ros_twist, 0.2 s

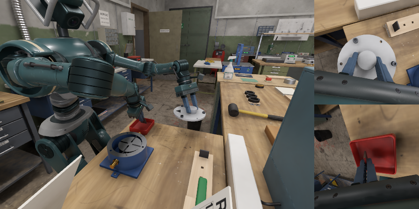R 347 35 61, 9 44 -89, -17 -88 -45, 4. L 601 23 141, 33 -32 -89, -67 -74 2, 43. Base. Camera 534 -627 443, -14 90 -40, 99 16 0

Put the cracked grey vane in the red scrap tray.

right_twist: {linear: {x: 0.003, y: 0.000, z: -0.066}, angular: {x: 0.00, y: 0.00, z: 0.00}}
right_gripper: {position: 0.000}
left_twist: {linear: {x: 0.000, y: 0.000, z: 0.000}, angular: {x: 0.00, y: 0.00, z: 0.00}}
left_gripper: {position: 0.033}
cmd_vel: {linear: {x: 0.000, y: 0.000}, angular: {z: 0.00}}
